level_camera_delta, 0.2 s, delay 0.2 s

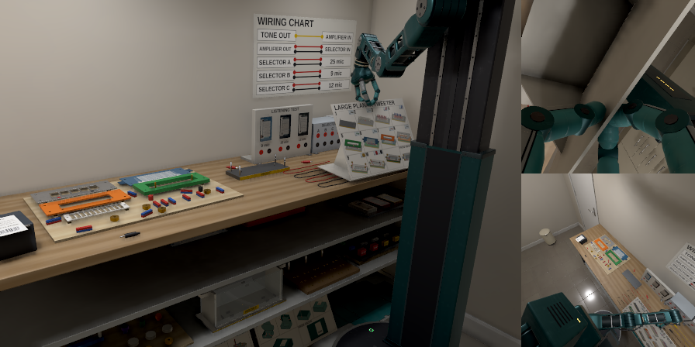R 448 230 1748, 25 89 -37, 51 -45 -73, 0, tips 0 -11 149, 5 3 147, -5 3 146. Base. Camera 503, 1 29 96, 100 -2 0

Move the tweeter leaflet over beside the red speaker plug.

R500502499500500500502t500500500i503502502m497502502 B500500500
